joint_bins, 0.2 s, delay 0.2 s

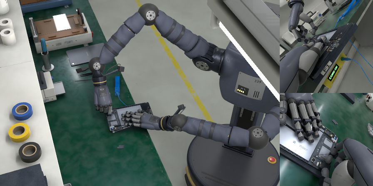R joints -16 131 -32 86 9 51 83, 432 -542 818, -2 -2 -100, 76 65 -3, 5, tips 18 32 107, 18 61 109, 6 45 63, -10 43 56, -22 42 51. L joints 76 -19 -91 66 81 -28 -6, 408 -379 761, 3 -40 -92, -4 91 -40, 29, tips 56 -104 74, 27 -143 98, 5 -153 102, -17 -144 98, -40 -123 85. Torso joints 483. Camera 1495 156 2207, -63 -32 -71, -44 90 -1

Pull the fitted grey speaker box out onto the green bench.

127 127 129 129 128 126 127 0 128 128 128 128 128 128 128 128 128 128 128 128 128 128 128 128 128 128 128 128 128 128 37 128 128 128 128 128 128 128 128 128 128 128 128 128 128 128 128
